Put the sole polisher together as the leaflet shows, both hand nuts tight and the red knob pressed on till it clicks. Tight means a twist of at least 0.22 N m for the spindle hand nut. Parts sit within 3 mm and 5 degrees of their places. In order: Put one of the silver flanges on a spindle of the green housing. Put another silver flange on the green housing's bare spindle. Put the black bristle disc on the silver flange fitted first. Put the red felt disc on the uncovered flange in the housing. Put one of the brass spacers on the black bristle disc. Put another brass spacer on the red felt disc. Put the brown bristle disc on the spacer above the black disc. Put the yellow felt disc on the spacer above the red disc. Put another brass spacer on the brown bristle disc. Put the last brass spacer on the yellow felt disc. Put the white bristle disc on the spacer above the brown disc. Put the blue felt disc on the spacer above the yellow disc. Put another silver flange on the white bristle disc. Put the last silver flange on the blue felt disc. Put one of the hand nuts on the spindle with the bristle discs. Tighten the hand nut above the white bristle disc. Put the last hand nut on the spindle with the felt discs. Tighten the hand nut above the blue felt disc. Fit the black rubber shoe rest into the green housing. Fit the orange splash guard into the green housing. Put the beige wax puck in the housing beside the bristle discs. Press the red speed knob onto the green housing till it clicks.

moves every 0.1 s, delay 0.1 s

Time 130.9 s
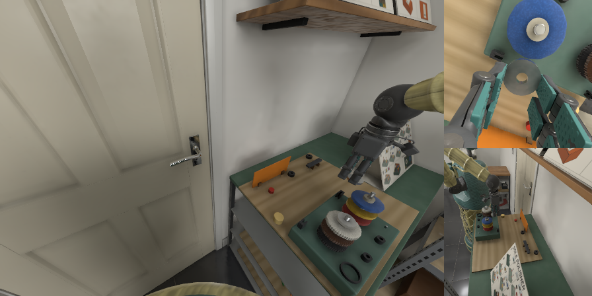C534 R608585339500600500421500439038e613471233

hold
hold
R500499500
hold
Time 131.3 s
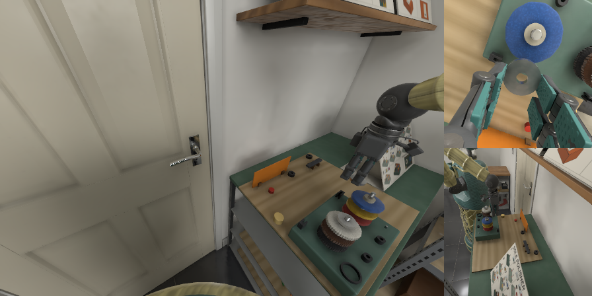C534 R608585338500600500421500438038e613470232

R500499500
hold
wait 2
R503500494
R508500488
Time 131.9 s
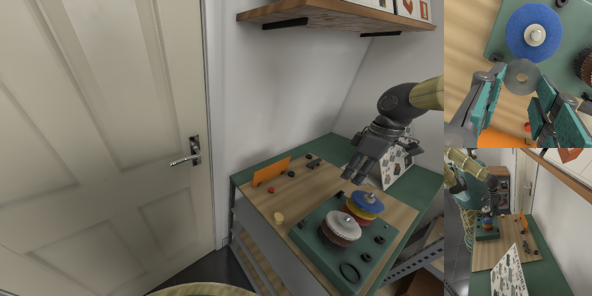C534 R608585338500600500421500438038e613470232

R511501483e509501484
R512504481
R511505484
R508504488
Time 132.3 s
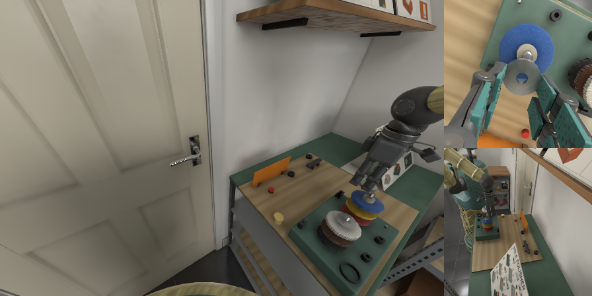C534 R613586332500600500421500438038e616471226

R504505493
R501507498500499500500
R499509500500493500500e509506501
R498510499500486500500e514509500
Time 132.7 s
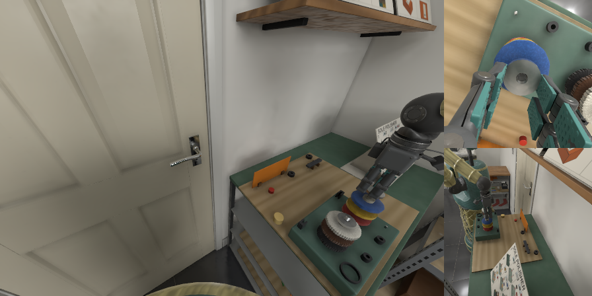C534 R615588328500600500422500438038e617471224

R498509498500482500500e516510498
R498508497500481500500e516511498
R498507498500481500500e516511497
R499508498500482500500e516511498
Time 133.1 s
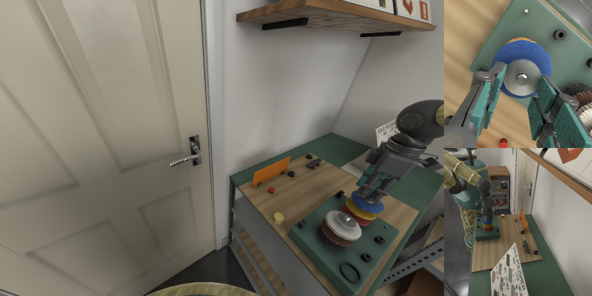C534 R614591328500600500440500420038e624475223

R500504499500489500500e510507498
Re503502499
hold
hold
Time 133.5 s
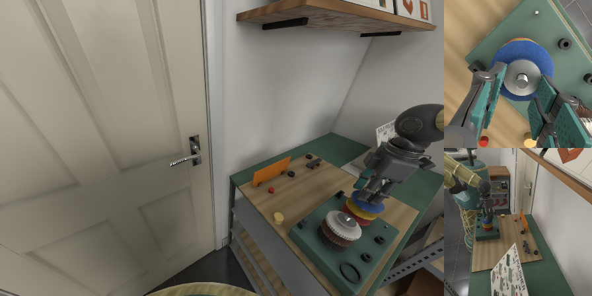C534 R614593327500600500454501411038e628478222

R500501500500500500518
hold
hold
hold
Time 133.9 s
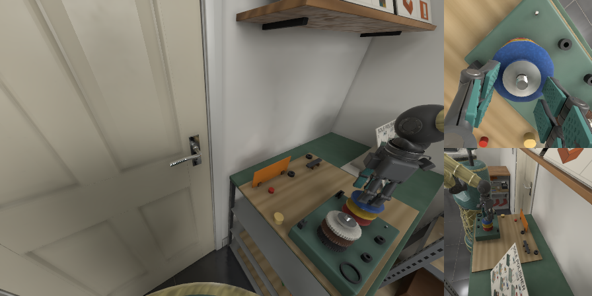C534 R614594327500600500454500411057e628478222

R500492500
R500481502
R501474511500497500493
R504473525499491500500e503505512
